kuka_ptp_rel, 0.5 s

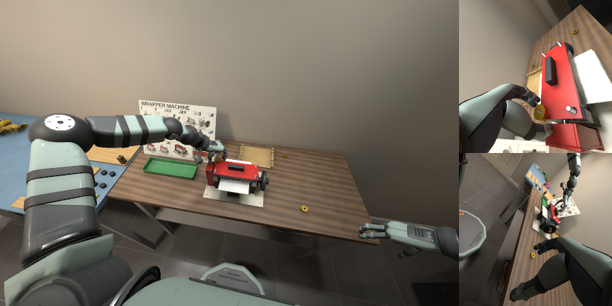R joints 117 105 82 117 84 -30 -136, 299 -393 188, 0 0 -100, 42 91 0, 79, tips 13 -7 104, 20 85 106, 5 85 105, -9 34 55. L joints 116 40 48 99 25 -11 -78, 541 142 153, -1 0 -100, -61 79 0, 45, tips 13 -11 105, 20 -68 105, 5 -68 105, -8 -34 55. Torso joints 814. Base. Camera 131 13 685, 65 12 -75, 18 -98 0

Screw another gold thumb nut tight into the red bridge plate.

R: PTP_REL {A1 -0.01, A2 -0.05, A3 -0.02, A4 -0.03, A5 -0.03, A6 0.01, A7 0.02}
R: GRIP(79.3)
L: PTP_REL {A1 2.31, A2 0.08, A3 0.28, A4 0.33, A5 1.35, A6 -1.50, A7 1.00}
